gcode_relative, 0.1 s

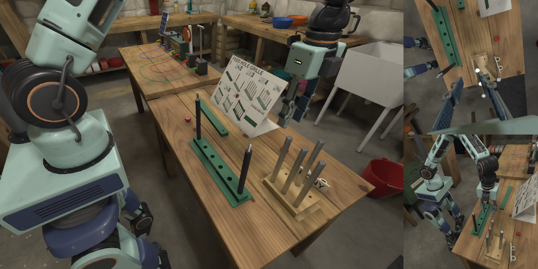R 532 -182 332, -1 0 -100, 100 -4 -1, 45. Base. Camera 124 -415 621, 37 66 -65, 86 -50 -1

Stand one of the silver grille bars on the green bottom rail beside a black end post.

G91 G1 X5.8 Y-0.7 Z-8.2 A0.2 B-0.1 C10.0 S45.2
